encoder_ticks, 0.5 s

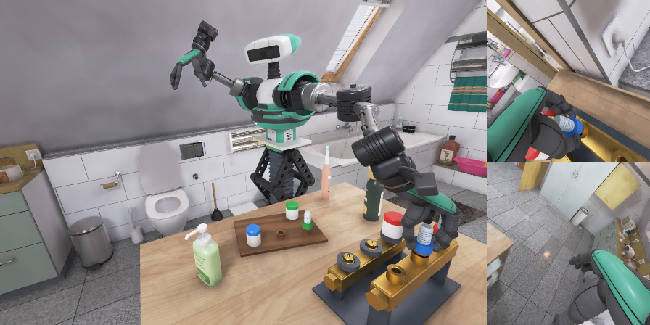R joints 121 18 -78 92 -96 100 -108, 430 31 1395, 0 0 -100, 100 0 0, 96, tips 15 -12 123, 21 106 124, 4 106 125, -13 107 122, -28 104 102. L joints 78 84 -87 45 61 -95 110, 222 806 1076, 0 0 -100, 86 -51 0, 24, tips 16 -25 124, 23 -65 125, 6 -65 125, -10 -43 56, -22 -42 51. Torso joints 397. Base. Camera 678 972 1393, -41 -85 -34, -89 46 -7
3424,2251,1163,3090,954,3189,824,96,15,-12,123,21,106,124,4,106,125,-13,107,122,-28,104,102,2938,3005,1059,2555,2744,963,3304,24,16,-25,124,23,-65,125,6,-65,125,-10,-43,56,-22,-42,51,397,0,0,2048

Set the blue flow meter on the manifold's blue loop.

3423,2249,1162,3089,953,3188,824,96,15,-12,123,21,106,124,4,106,125,-13,107,122,-28,104,102,2953,3272,997,2921,2732,1322,2905,9,16,-43,119,22,-56,122,6,-58,123,-11,-43,55,-21,-41,52,398,0,0,2048
